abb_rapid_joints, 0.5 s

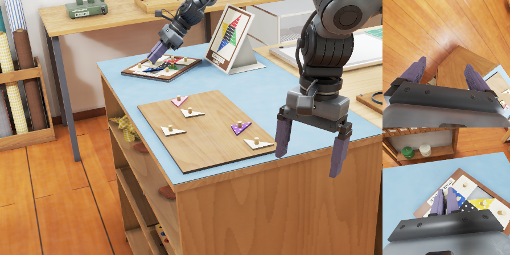R joints 34 72 -106 75 27 -10 -91, 407 -589 65, 72 -9 -69, -1 -99 12, 10. L joints 15 73 -35 102 -67 -21 -42, 387 455 180, 13 -2 -99, 55 -83 9, 94. Torso joints 666. Base. Camera 815 1188 653, -26 -86 -43, -95 32 -7
T_ROB_R: MoveAbsJ [33.8,71.6,-105.9,74.9,27.5,-9.8,-91.0], vmax, fine, tool0;
T_ROB_R: g_MoveTo 10.5;
T_ROB_L: MoveAbsJ [15.5,72.5,-35.5,101.7,-66.7,-21.0,-42.1], vmax, fine, tool0;
T_ROB_L: g_MoveTo 94.0;
Set_torso [666.2];
Set_base [0.0,0.0,0.0];

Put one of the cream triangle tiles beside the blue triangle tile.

T_ROB_R: MoveAbsJ [34.1,70.8,-105.7,74.0,25.0,-10.2,-90.4], vmax, fine, tool0;
T_ROB_R: g_MoveTo 0.0;
Set_base [-0.1,-0.1,0.0];
